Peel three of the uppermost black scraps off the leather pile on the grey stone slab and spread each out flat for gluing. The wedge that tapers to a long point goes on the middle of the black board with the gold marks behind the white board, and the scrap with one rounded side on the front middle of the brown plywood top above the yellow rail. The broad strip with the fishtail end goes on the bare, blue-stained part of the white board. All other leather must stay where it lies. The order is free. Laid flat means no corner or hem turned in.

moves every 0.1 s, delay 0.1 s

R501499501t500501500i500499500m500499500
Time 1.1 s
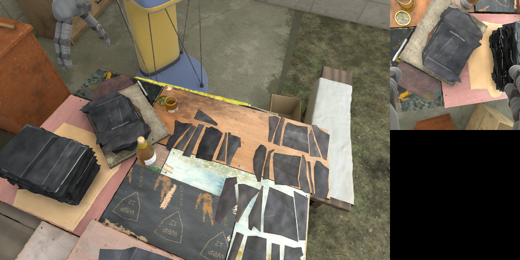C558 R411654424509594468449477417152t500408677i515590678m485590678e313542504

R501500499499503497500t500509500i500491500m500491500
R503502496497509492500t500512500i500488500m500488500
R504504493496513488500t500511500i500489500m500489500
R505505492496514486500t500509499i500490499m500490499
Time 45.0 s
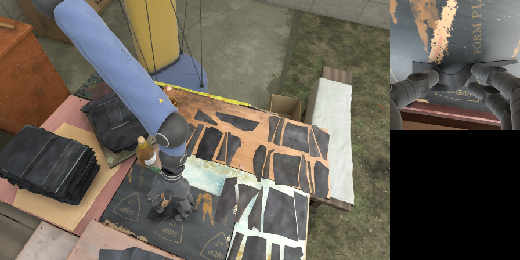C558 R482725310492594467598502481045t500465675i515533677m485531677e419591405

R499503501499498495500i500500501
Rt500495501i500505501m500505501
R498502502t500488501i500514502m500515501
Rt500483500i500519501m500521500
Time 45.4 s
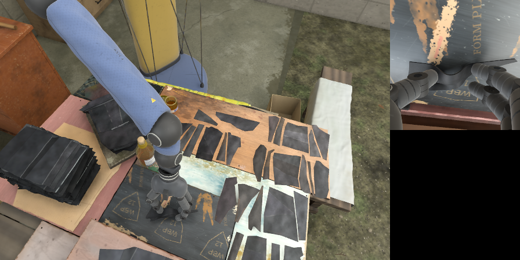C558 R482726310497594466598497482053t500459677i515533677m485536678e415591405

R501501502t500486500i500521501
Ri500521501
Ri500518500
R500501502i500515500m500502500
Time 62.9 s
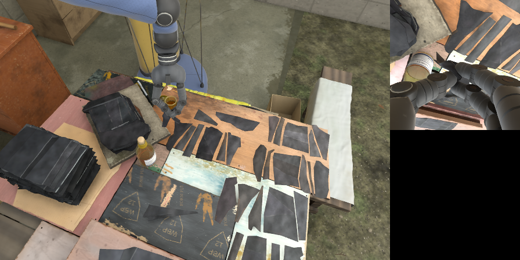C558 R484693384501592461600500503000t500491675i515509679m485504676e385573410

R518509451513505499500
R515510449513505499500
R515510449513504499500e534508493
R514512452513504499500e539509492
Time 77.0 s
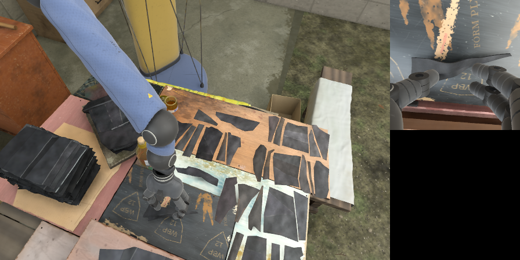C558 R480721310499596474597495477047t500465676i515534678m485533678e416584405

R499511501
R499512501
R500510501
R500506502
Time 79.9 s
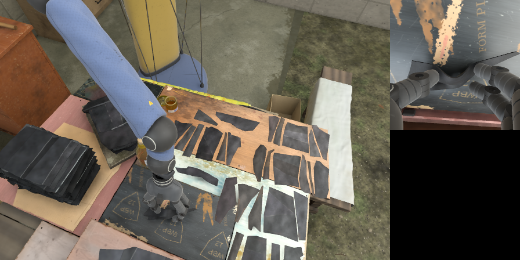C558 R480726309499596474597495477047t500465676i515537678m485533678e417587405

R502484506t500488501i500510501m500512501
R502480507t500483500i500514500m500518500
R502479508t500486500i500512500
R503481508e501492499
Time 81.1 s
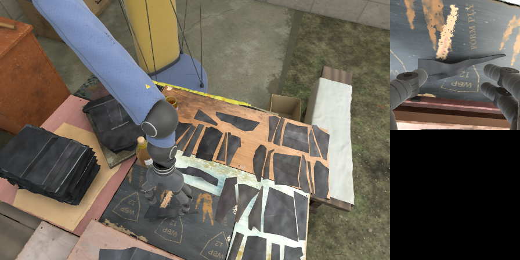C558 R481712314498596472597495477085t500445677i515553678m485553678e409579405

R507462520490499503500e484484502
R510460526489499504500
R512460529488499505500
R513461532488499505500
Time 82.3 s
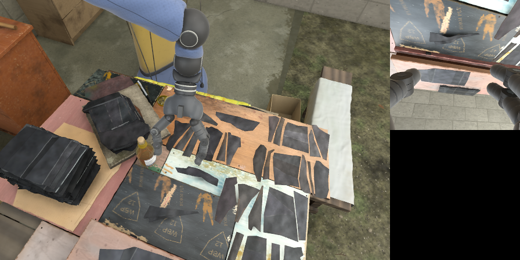C558 R491675339488577437598500482101t500437676i515561678m485561678e404559407

hold
R500500502
R501508503501501501500
R502521505503501501500
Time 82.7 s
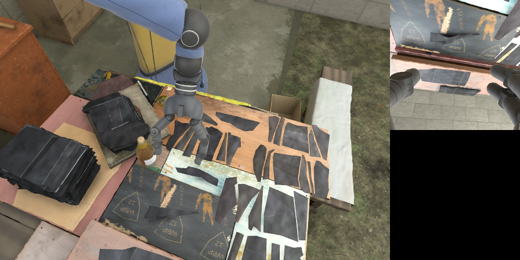C558 R491675339488577437598500482101t500437676i515561678m485561678e405560407

R504534506505501501500e516517496
R503543507506502502500e520521496
R503548508506502502500e522525496
R504549509507502502500e524528496
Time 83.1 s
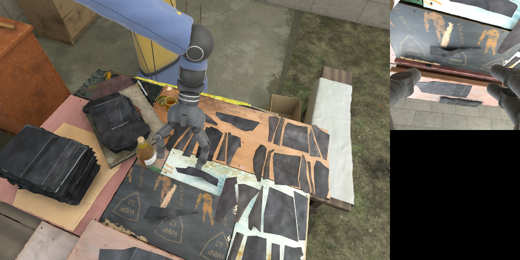C558 R492691341484581443598504479101t500437676i515561678m485561678e413568405

R503545508507502502500e522528497
R504540507506502501500e520525498
R502532506504502500500
R502523504502501500500
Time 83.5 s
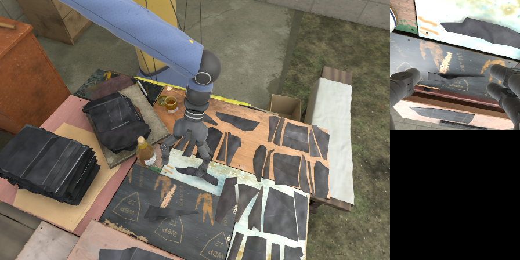C558 R493711344481585451597509477101t500437676i515561678m485561678e421577405

R500518503501500500500
R500516502
R500516502
R500515501
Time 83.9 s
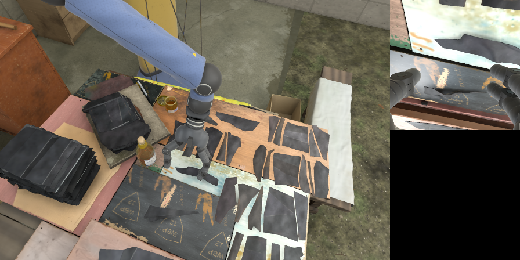C558 R493719345480586453597509476101t500437676i515561678m485561678e423583405

R501514501
R500514502
R500508501e505505500
Re505502500
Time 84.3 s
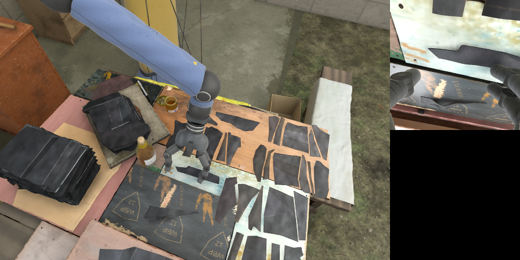C558 R494725345481586453597508476101t500437676i515560677m485561678e424585405

R499503501
Ri500502501
hold
R499501502
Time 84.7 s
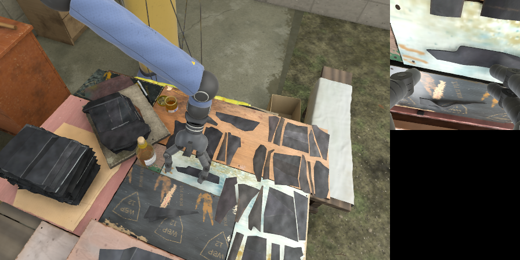C558 R494725345482586453597507476101t500438677i515560677m485561678e424585405

R499498502i500503502
R499495501i500504501
R499490501t500496500i500507501m500504500
R500481502t500495500i500508500m500505500
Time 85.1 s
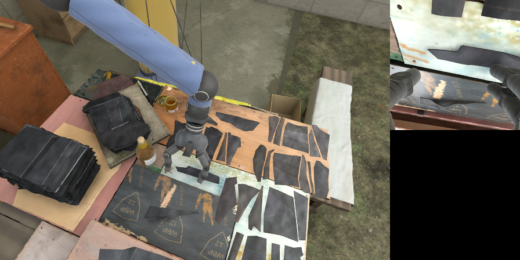C558 R494724345481586453597508477102t500437677i515562679m485561678e424584405

R501473504498499500500t500495500i500506500m500505500
R504466507497499500500i500501499
R507463511496499499500e496483499
R515462521496499499500i500498499e502483500
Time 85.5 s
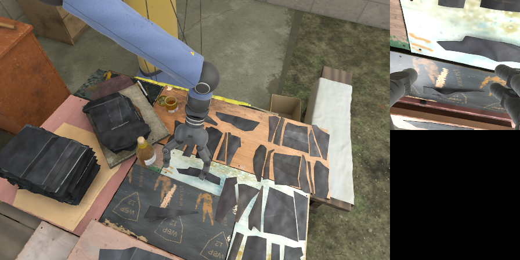C558 R495713346482585450597507478112t500432677i515568678m485566678e420577405

R521463530496499499500i500499500e509484500
R526464536496498499500e513483501
R527464536495498499500
R526466536496499499500
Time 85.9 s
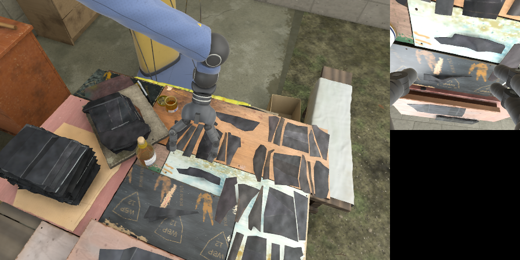C558 R503698358486582444598503480112t500432677i515567678m485566678e424569405

R525468534496499499500e526478503
R519474527497499499500e527473504
R515480520498499499500e522478504
R507490511499500500500e512491502
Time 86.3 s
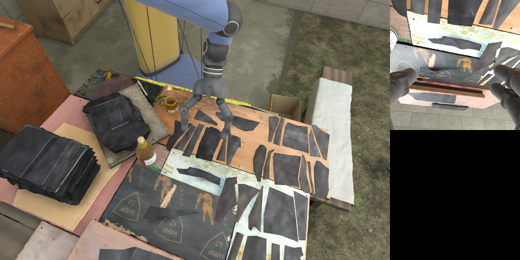C558 R512687370489579440598500482112t500432677i515567678m485566678e433559406

Re504502500
hold
hold
hold
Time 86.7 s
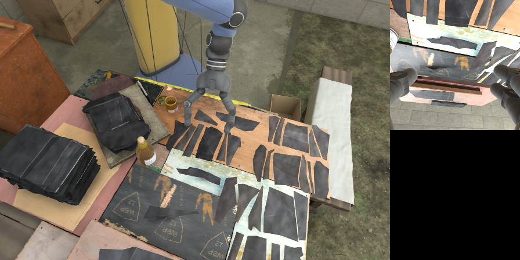C558 R513686371489579439598500482112t500432677i515567678m485566678e434559406

hold
R501497502
R501498502
hold
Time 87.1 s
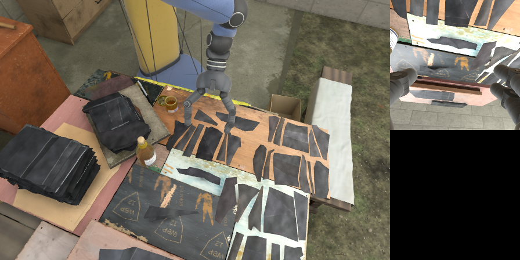C558 R514685372489579439598500482112t500432677i515567678m485566678e434559406

hold
hold
hold
hold
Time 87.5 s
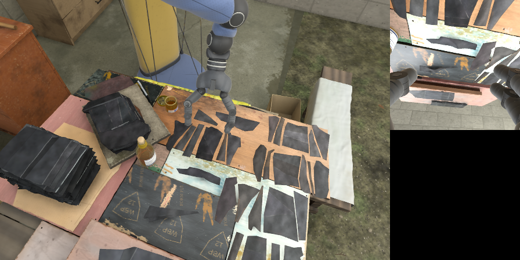C558 R514685372489579439598500482112t500432677i515567678m485566678e434559406

hold
hold
hold
hold
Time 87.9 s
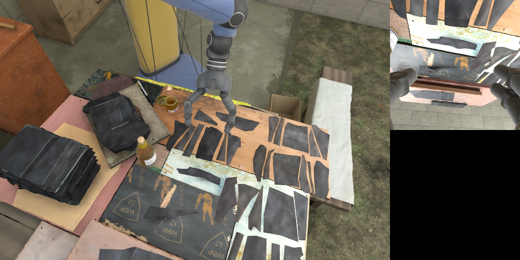C558 R514685372489579439598500482112t500432677i515567678m485566678e434559406

done
